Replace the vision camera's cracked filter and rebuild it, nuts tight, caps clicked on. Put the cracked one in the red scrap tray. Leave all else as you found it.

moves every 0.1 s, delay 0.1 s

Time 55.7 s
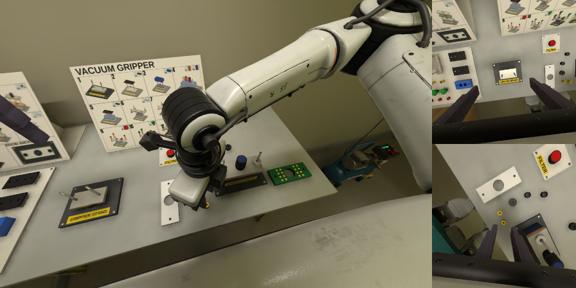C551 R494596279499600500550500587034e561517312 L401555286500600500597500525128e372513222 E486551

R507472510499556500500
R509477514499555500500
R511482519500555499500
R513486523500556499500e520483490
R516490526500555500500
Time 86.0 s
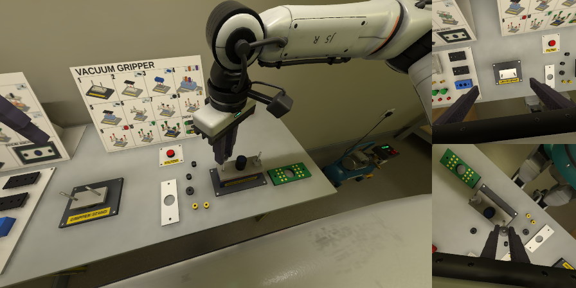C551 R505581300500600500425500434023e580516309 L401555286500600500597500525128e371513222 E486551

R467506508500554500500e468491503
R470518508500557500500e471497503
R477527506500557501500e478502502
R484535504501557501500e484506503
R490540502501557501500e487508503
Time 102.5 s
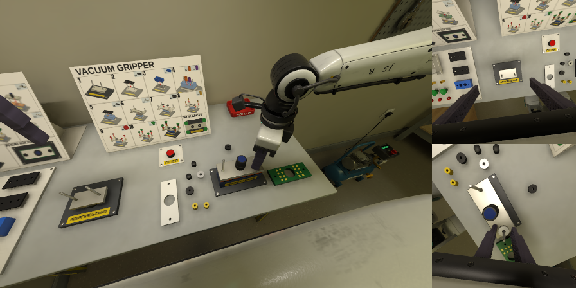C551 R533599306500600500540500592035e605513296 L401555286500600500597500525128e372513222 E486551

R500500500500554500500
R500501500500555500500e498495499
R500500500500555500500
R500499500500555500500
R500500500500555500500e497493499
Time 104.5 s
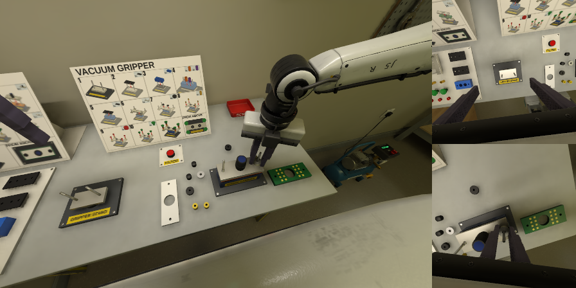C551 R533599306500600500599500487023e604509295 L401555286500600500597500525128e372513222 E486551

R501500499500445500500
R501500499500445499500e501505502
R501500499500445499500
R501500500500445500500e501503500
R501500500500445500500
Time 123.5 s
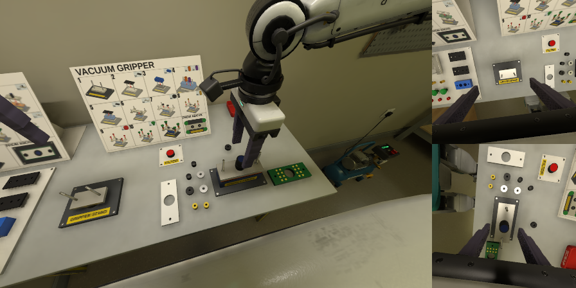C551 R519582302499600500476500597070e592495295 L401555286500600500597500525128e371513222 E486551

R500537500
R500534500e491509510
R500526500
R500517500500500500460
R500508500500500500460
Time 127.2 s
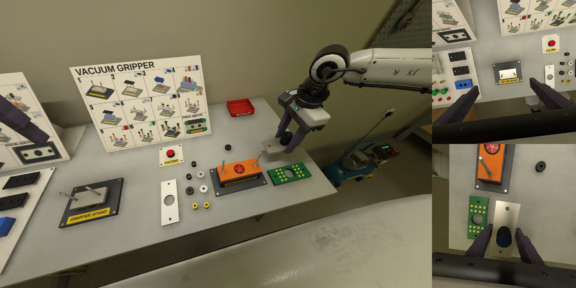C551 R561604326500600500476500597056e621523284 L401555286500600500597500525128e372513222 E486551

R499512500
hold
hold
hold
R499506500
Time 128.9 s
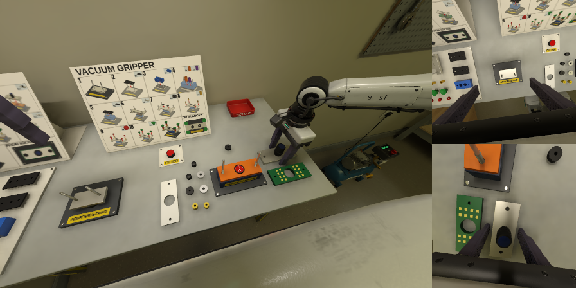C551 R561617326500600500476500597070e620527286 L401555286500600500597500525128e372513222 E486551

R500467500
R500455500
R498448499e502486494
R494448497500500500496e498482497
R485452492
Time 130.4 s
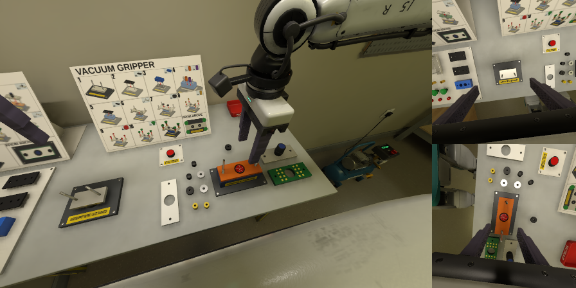C551 R521581303501600500476500597066e596503298 L401555286500600500597500525128e372513222 E486551

R498539499e495513509
R500541500
R500538500
R500530500
R500519500
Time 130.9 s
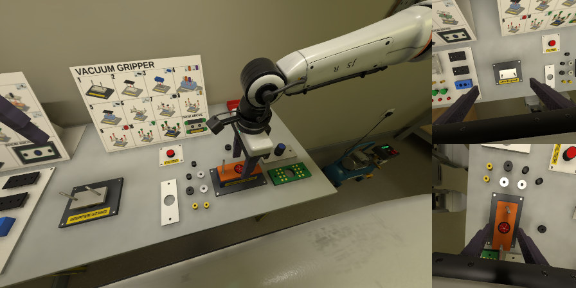C551 R520601303500600500476500597066e592510303 L401555286500600500597500525128e372513222 E486551

R500509500
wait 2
R500500500500500500460
R500500500500500500460
R500500500500500500460
hold
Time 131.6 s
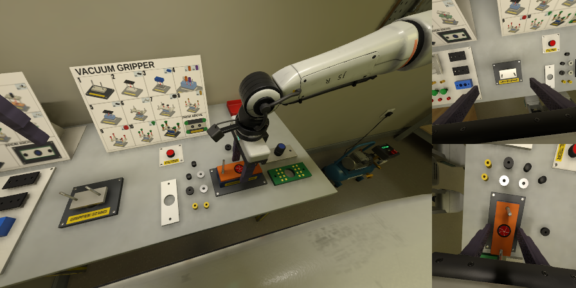C551 R520605303500600500476500597066e591513304 L401555286500600500597500525128e372513222 E486551

R500500500500500500460
R500500500500500500490
R500500500500500500490
R500500500500500500490
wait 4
R500492500
R500482500
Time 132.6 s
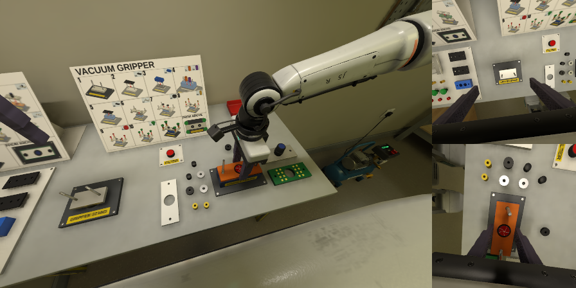C551 R520604303500600500476500597051e591513304 L401555286500600500597500525128e372513222 E486551

R500471500
R500464500
R500460500e504482490
R501461501e503483490
R505469506e507489491
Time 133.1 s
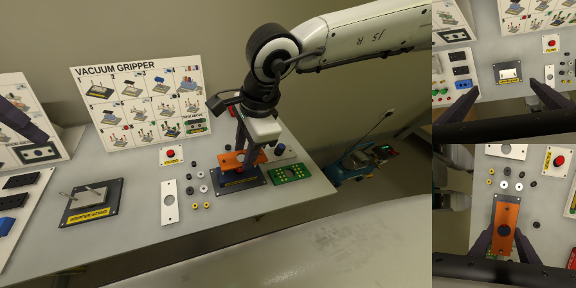C551 R520586303500600500476500597051e594506300 L401555286500600500597500525128e372513222 E486551

R511478514
R520488526
R528497536
R534501542
R536501544
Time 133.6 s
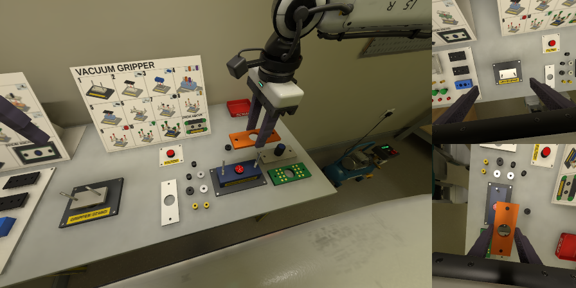C551 R530578316499600499476500597051e602506296 L401555286500600500597500525128e372513222 E486551

R535501544e512509494
R535503544e508507496
R534510542e506509499
R531521539
R523535530
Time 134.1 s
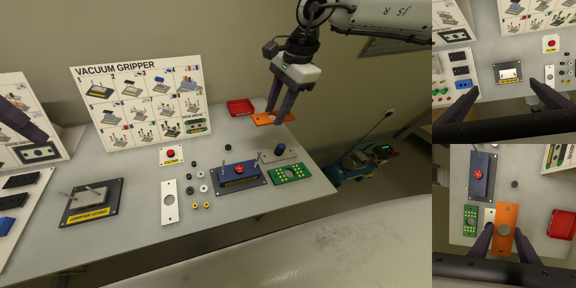C551 R550581340499600499476501597051e609512293 L401555286500600500597500525128e372513222 E486551

R515546520
R507552510
R502551503e498515506
R499540500
R499525500
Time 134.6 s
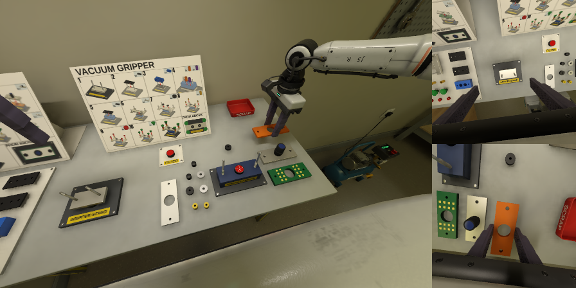C551 R556607347500600499476501597051e608522296 L401555286500600500597500525128e372513222 E486551

R499512500
hold
hold
hold
R500506500
R500513500
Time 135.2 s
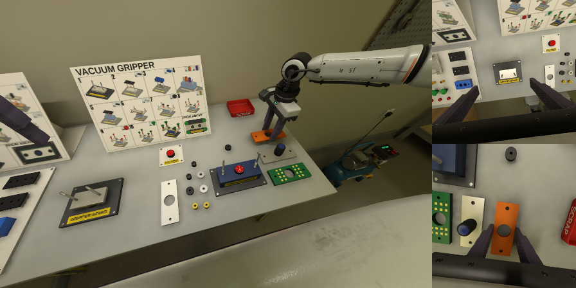C551 R555612347500600500476500597051e608524297 L401555286500600500597500525128e372513222 E486551

R500514500
R500511500500500500515
hold
hold
R500500500
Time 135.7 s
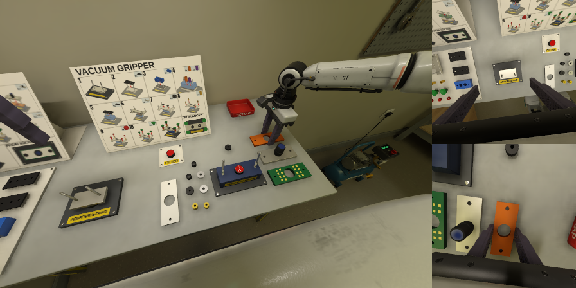C551 R555617347500600500476500597059e607527298 L401555286500600500597500525128e372513222 E486551

hold
hold
R500490500
R500478500
R500461500
R500448499e503480493
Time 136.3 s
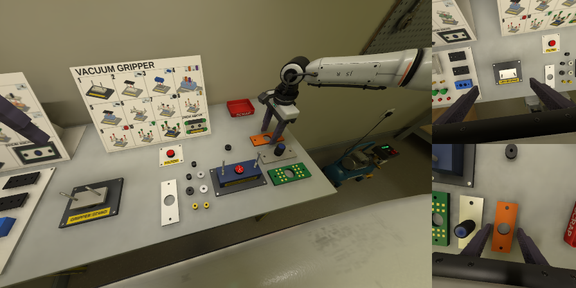C551 R555613347500600500476500597066e608525297 L401555286500600500597500525128e372513222 E486551

R497443496e501478493
R492445490500500500478e499479494
R483454479
R474465468
R468480460
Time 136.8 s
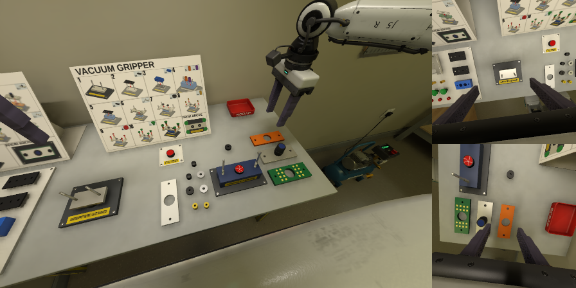C551 R551584342499600501476499597066e609514293 L401555286500600500597500525128e372513222 E486551

R464492456
R463498454
R463500453e483486506
R463500454e479484507
R465502457e476486509
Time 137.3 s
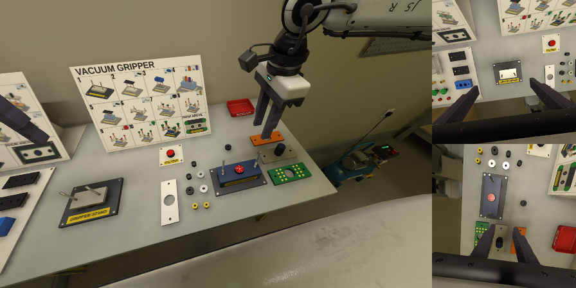C551 R532578318500600501476499597044e604507295 L401555286500600500597500525128e372513222 E486551

R473510468e479492509
R483519480
R492530490
R497539497
R499541500
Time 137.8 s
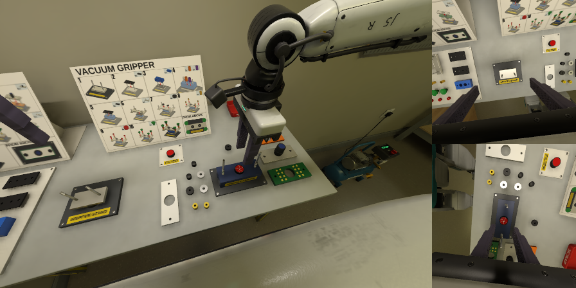C551 R520586303500600501476499597044e594505300 L401555286500600500597500525128e372513222 E486551

R500539500
R500530500e495510506
R500519500500500500460
R500508500500500500460
R500502500500500500460
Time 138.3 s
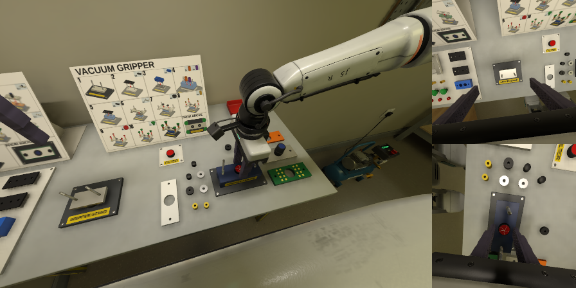C551 R520604303500600500476500597044e591512304 L401555286500600500597500525128e372513222 E486551

hold
R500500500500499500471
hold
hold
hold
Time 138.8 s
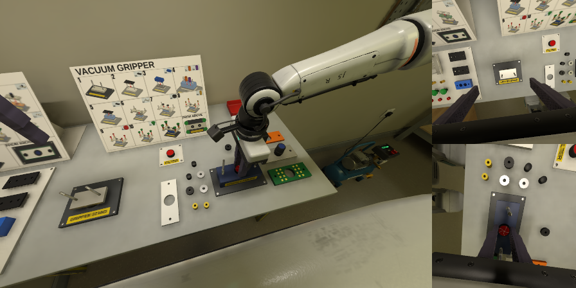C551 R520605303500600500475500597028e591512304 L401555286500600500597500525128e372513222 E486551

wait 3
R500491500
R500481500
R500470500
R500461500
R500458500
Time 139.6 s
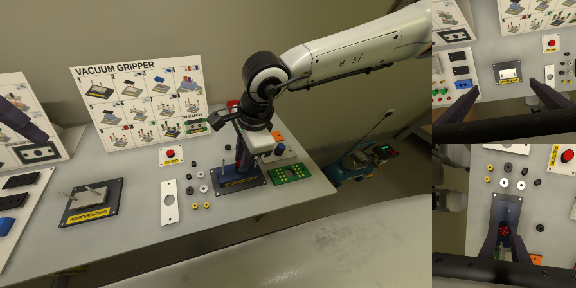C551 R520595303500600500475500597028e593509302 L401555286500600500597500525128e372513222 E486551

R500459501e504483490
R501467508500497499500e503486492
R503478518500493498500
R505489535501486497500
R507497549502480497500
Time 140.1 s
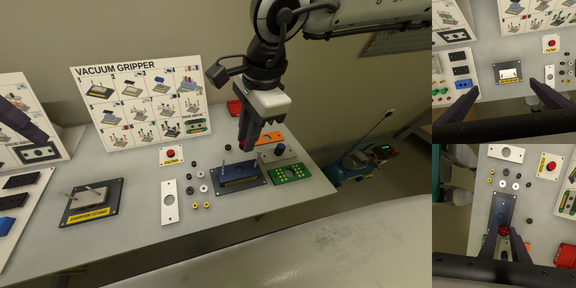C551 R521577309501600500468500595028e594502298 L401555286500600500597500525128e372513222 E486551

R509501556503477497500
R510501558504476497500e492507507
R509500559505476497500e490505507
R508500560505476497500e489506508
R508500560505476498500e489508508
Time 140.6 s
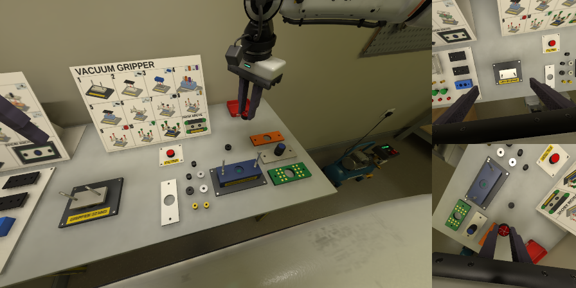C551 R526576340505600507430499571028e591507302 L401555286500600500597500525128e372513222 E486551

R508500560506476498500e488508508
R508500560506475498500e486509508
R507501560506475499500e484510509
R506504560506476500500
R506509559506477500500
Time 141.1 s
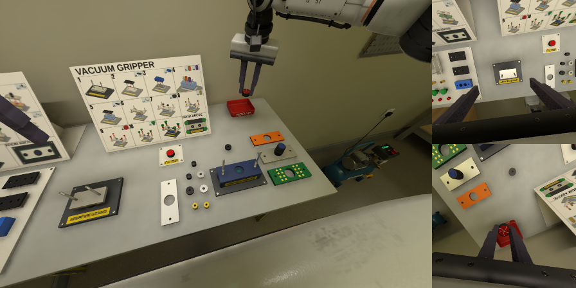C551 R530577372502599516405496532028e582512307 L401555286500600500597500525128e372513222 E486551

R506522551506480500500
R504535541505483500500
R503546527504489500500
R501551514503495500500
R500541506
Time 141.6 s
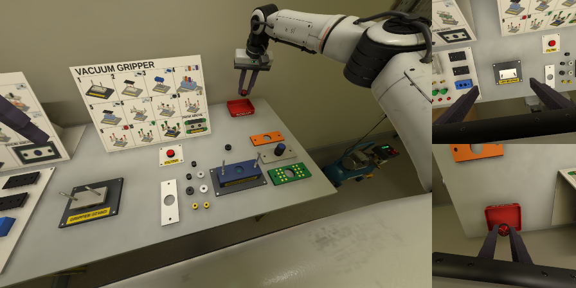C551 R532594393496597522400495502028e572525313 L401555286500600500597500525128e372513222 E486551

R499527502
R499513500
hold
hold
hold
R499506498
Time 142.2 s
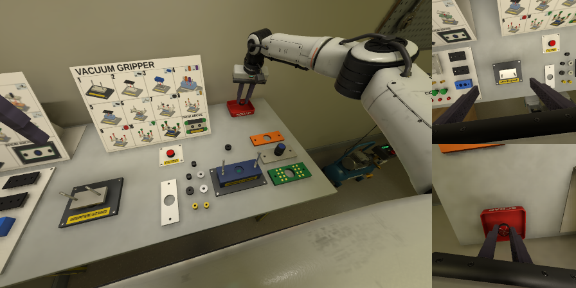C551 R532604394495597523400495501028e572531313 L401555286500600500597500525128e372513222 E486551

R499512496
R500516497
R500516499
R500515500
R500512500500500500515
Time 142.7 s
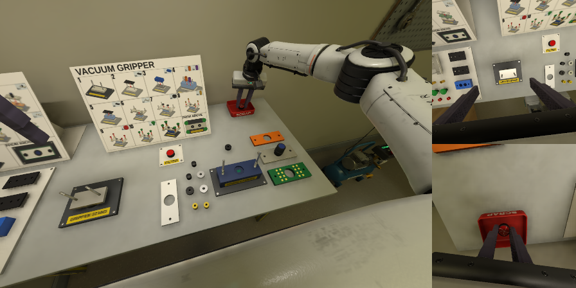C551 R532611393495597523400495501028e572534313 L401555286500600500597500525128e372513222 E486551

R500507500500500500512
hold
hold
hold
hold
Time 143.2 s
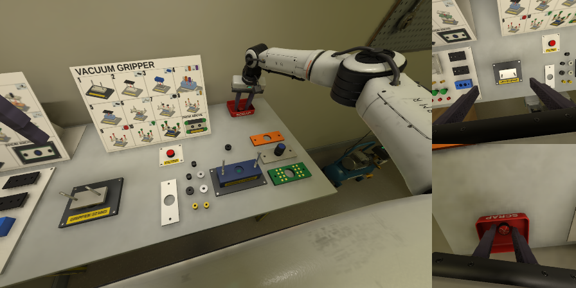C551 R532614393495597523400495501040e572536314 L401555286500600500597500525128e372513222 E486551

hold
hold
R500491500
R500480499
R499468495500502500500
R497462488499504500500
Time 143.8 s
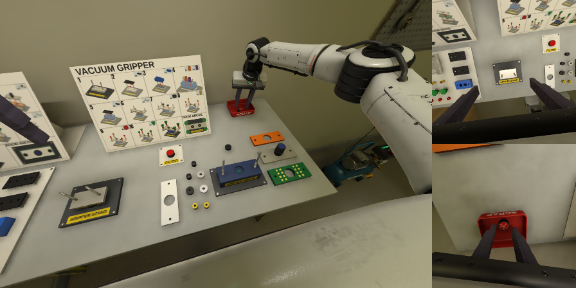C551 R532608393496597523400495502040e573533313 L401555286500600500597500525128e372513222 E486551

R493469474498509499500e512474495
R489481461497514499500
R485492452496517500500
R483499448496519501504
R477501449496521501500
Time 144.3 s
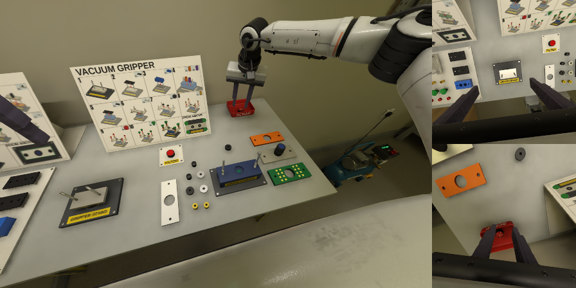C551 R526596374501598520403496525040e580522311 L401555286500600500597500525128e372513222 E486551

R471501451495521501500
R464501456495521501500
R458501462495521501500e470493504
R453501467495520502500e462494504
R451500472496520502500
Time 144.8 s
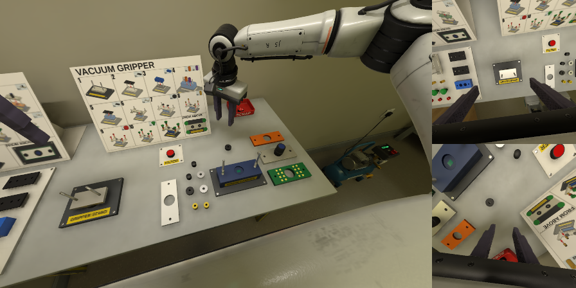C551 R507596350506599511421497561044e573517311 L401555286500600500597500525128e371513222 E486551

R449500475497520502500
R449501476497519503500
R448501476497519503500
R448500476498519503500
R449501476498519503500
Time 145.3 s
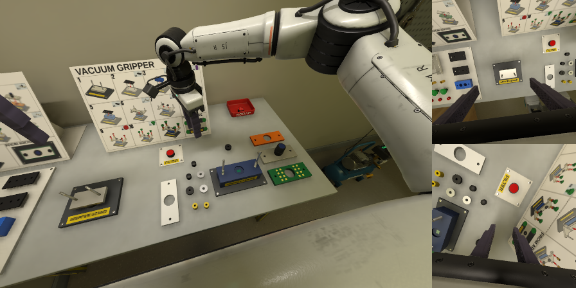C551 R479596336505600503450499586044e549518311 L401555286500600500597500525128e372513222 E486551

R452505477498518504500
R461516482499515503500
R472525488500510502500
R485526494500505502500
R495521498
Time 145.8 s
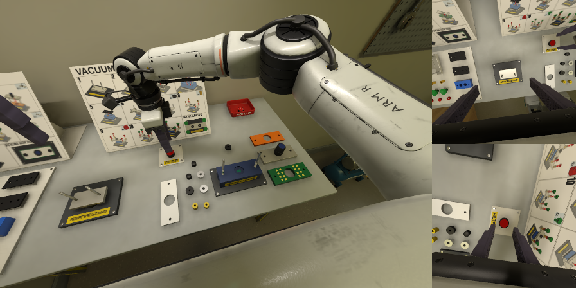C551 R458604326501600500475500597044e529524306 L401555286500600500597500525128e372513222 E486551

R499511500
hold
R500500501
hold
R500501500
R501506500
R501511501
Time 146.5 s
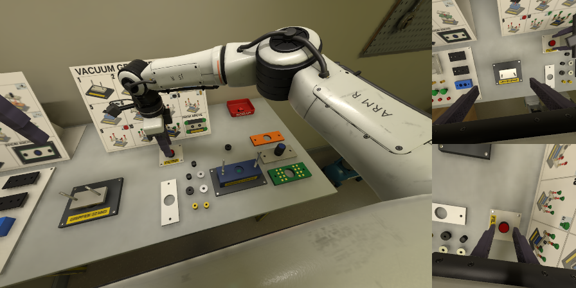C551 R457609326500600500475500597044e528527307 L401555286500600500597500525128e372513222 E486551

R501514501
R501513500
R500508500
hold
hold
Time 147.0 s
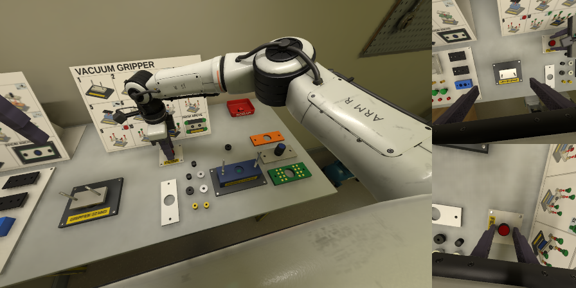C551 R458615326500600500475500597044e528530307 L401555286500600500597500525128e372513222 E486551

R500499499500500500460
R500499499500501500460
R500500500500501500460
hold
R500500500500499500471
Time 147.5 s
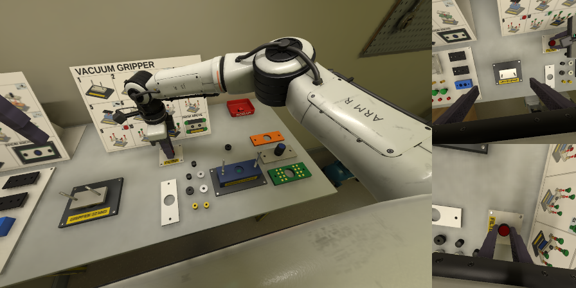C551 R458615326500600500476500597029e528530307 L401555286500600500597500525128e372513222 E486551

hold
R500500500500500500500
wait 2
R500491500
R500479500
R500463500e502477498
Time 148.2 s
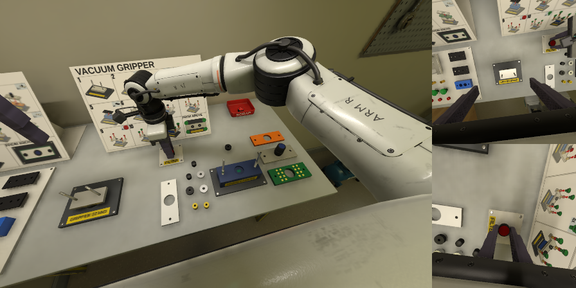C551 R458613326500600500476500597028e528529307 L401555286500600500597500525128e372513222 E486551

R501451500
R505445499
R511447496
R523454491
R536465486
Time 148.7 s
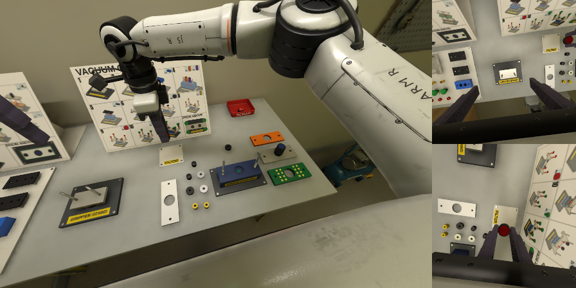C551 R460588325500600500476499597028e533515306 L401555286500600500597500525128e372513222 E486551

R546479483
R552491481
R554498480e554489500
R555500479
R555501479
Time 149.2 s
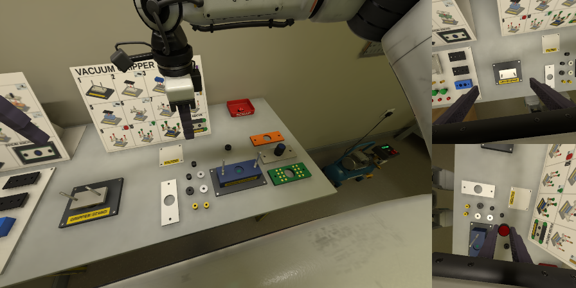C551 R482577317499600501475499597028e560504307 L401555286500600500597500525128e372513222 E486551

R554501480
R553501480
R549502481
R537510486
R523521491e520508494
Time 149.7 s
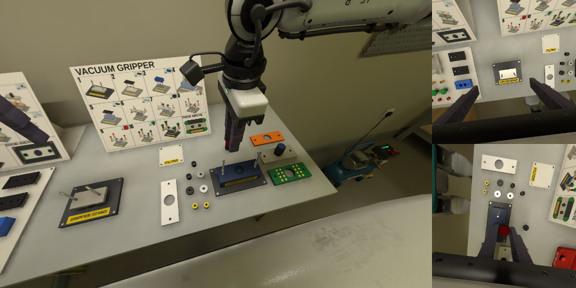C551 R514577305499600501476499597028e589505302 L401555286500600500597500525128e371513222 E486551

R511540496
R503553499
R500548500
R500533500
R500516500
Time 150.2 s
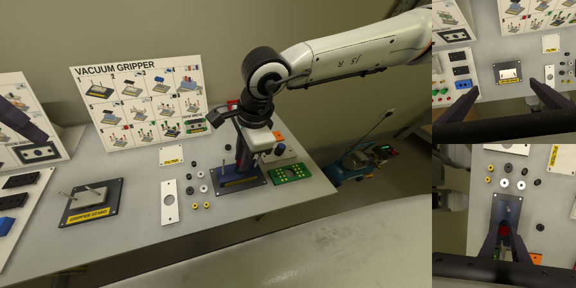C551 R520597303500600500476500597028e593514304 L401555286500600500597500525128e372513222 E486551

hold
hold
R500504500
R500508499
R500507500
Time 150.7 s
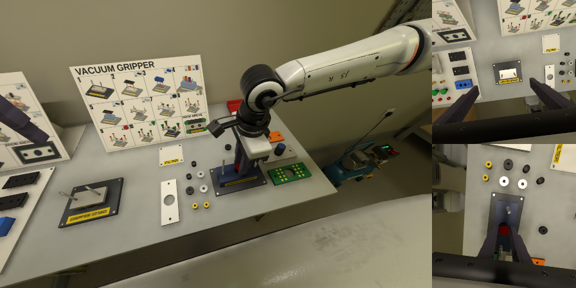C551 R520602303500600500476500597028e593517305 L401555286500600500597500525128e372513222 E486551

R500505500e497499501
hold
hold
hold
hold
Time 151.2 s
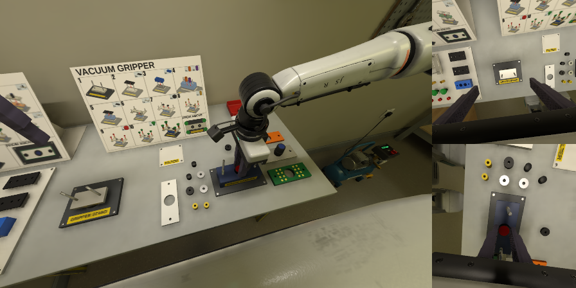C551 R520605303500600500476500597028e592517305 L401555286500600500597500525128e372513222 E486551

R500501500500500500516
hold
hold
R500500500
R500495500
R500488500
